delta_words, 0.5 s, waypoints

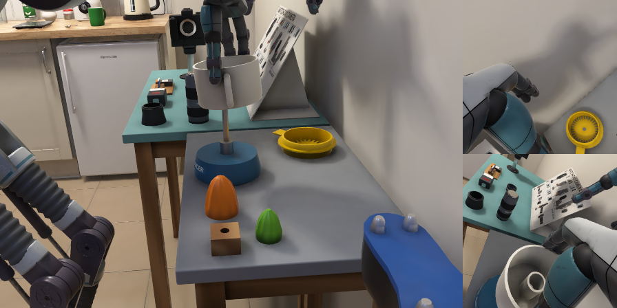R -15 176 824, 2 100 0, 25 -1 97, 119, tips 22 -16 151, 30 128 154, 5 122 155. L 101 87 987, 0 100 0, -99 0 14, 119, tips 22 14 152, 30 -130 154, 6 -130 154. Camera 399, -1 40 92, 100 4 0

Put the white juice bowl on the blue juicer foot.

R left 10 down 14 away 2 tipleft 1 close 14t499516504i499494501m501486500 L right 1 tipaway 0
